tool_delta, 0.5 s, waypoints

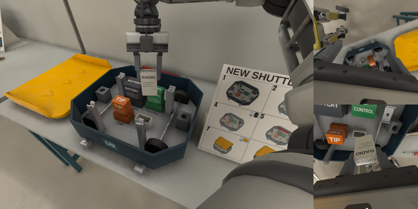R -24 250 377, 0 97 -25, 100 -1 -4, 49. L -307 80 128, 0 100 0, -53 0 85, 110. Base. Head -32 45. Camera 486, 0 71 71, 100 0 0

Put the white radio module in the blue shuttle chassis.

R492474585511500541484 L500500500 B500500500 E501500
